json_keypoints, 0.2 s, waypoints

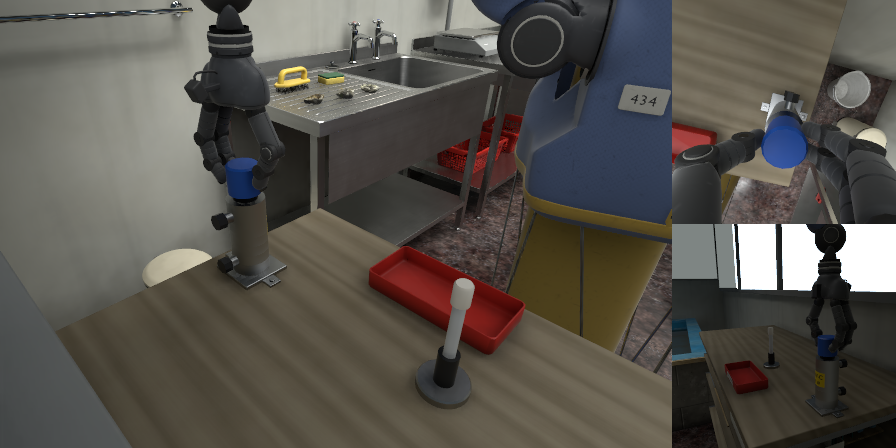R 503 -617 190, 0 0 -100, -16 -99 0, 44, tips 0 -35 176, 15 31 177, -15 32 178. Base. Camera 1025 -231 474, -79 -34 -51, -41 91 2
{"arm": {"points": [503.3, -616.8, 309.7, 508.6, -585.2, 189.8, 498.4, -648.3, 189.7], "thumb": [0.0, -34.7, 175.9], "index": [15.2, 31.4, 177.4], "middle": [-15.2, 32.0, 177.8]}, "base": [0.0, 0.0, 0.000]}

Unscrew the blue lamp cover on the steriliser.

{"arm": {"points": [502.4, -616.0, 310.1, 506.6, -591.6, 190.2, 498.3, -640.0, 190.1], "thumb": [0.0, -15.7, 170.9], "index": [15.2, 16.4, 174.4], "middle": [-15.2, 16.0, 173.8]}, "base": [0.1, 0.2, 0.000]}
